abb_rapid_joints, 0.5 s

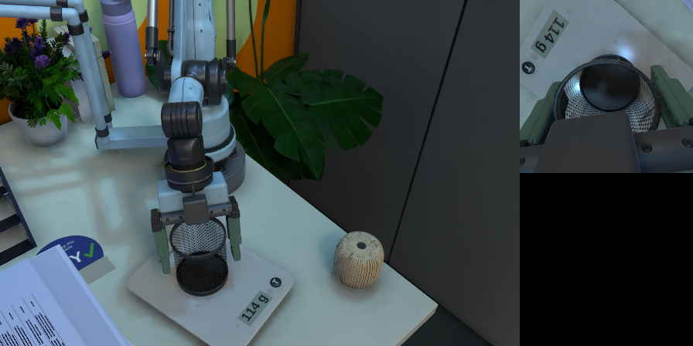R joints 5 -21 132 4 71 -14, 266 -7 824, 33 5 -94, 14 -99 0, 94. Camera 734 31 1414, -74 8 -67, 10 100 1
MoveAbsJ [5.0,-20.7,132.2,4.5,71.3,-14.1], vmax, fine, tool0;
g_MoveTo 93.8;

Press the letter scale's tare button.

MoveAbsJ [5.0,-29.3,118.6,4.5,71.3,-14.1], vmax, fine, tool0;
g_MoveTo 94.0;
